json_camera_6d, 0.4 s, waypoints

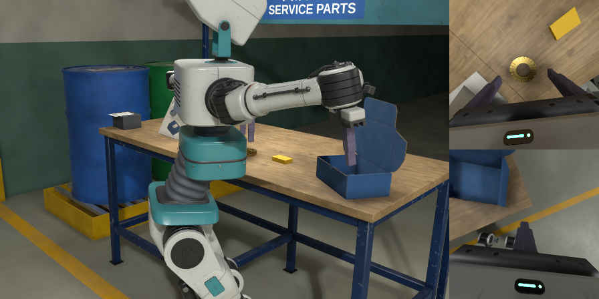R 368 33 1337, 17 94 31, 23 27 -93, 0. L 95 -61 1970, -1 97 26, 20 26 -94, 128. Base. Camera 542, 1 -96 -26
{"right": {"position": [0.368, 0.033, 1.337], "rotation": [0.958, -0.229, 0.171, 0.231, 0.269, -0.935], "gripper": 0.000}, "left": {"position": [0.095, -0.061, 1.970], "rotation": [0.979, -0.047, 0.199, 0.205, 0.256, -0.945], "gripper": 0.128}, "base": [0.000, 0.000, 0.000]}

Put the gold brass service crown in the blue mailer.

{"right": {"position": [0.369, 0.034, 1.334], "rotation": [0.961, -0.215, 0.171, 0.226, 0.260, -0.939], "gripper": 0.003}, "left": {"position": [0.088, -0.061, 1.976], "rotation": [0.978, -0.042, 0.203, 0.207, 0.262, -0.943], "gripper": 0.128}, "base": [0.000, 0.000, 0.000]}
